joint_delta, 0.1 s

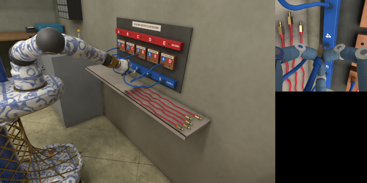R joints 82 68 71 117 25 -16 -61, 632 -156 933, 86 17 -48, 49 -46 74, 11, tips 0 -16 131, 10 6 130, -12 6 132. Torso joints 514. Base. Camera 7 -992 1314, 56 69 -46, 79 -61 4

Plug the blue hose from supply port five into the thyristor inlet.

R501580550487476448533489t500512491i489492492m517489484 B500500500
